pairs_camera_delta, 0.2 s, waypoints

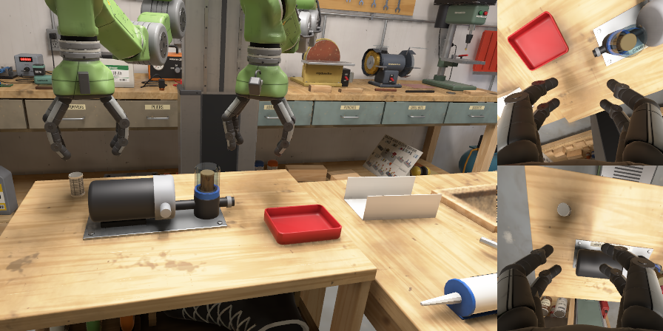R -277 -33 633, -6 92 38, 91 -10 40, 72, tips 18 -48 147, 18 40 147, -18 40 147, -18 -40 147. L 19 -43 694, -5 92 38, -97 -13 18, 73, tips 18 48 147, 18 -41 147, -18 -41 147, -18 42 147. Base. Camera 348, 6 -93 -37

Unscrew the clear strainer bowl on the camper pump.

R: position x=-4 y=+3 z=-18 rotation rx=-0.5 ry=-0.3 rz=-0.2 grip=-26 thumb thumb_x=+0 thumb_y=+17 thumb_z=+0 index index_x=+0 index_y=-11 index_z=+0 middle middle_x=+0 middle_y=-11 middle_z=+0 ring ring_x=+0 ring_y=+11 ring_z=+0 | L: position x=-74 y=+2 z=-58 rotation rx=-1.3 ry=+12.6 rz=+5.6 grip=-35 thumb thumb_x=+0 thumb_y=-19 thumb_z=-2 index index_x=+0 index_y=+27 index_z=-5 middle middle_x=+0 middle_y=+27 middle_z=-5 ring ring_x=+0 ring_y=-27 ring_z=-5 | base forward=+0 left=+0 turn_left=+0.0
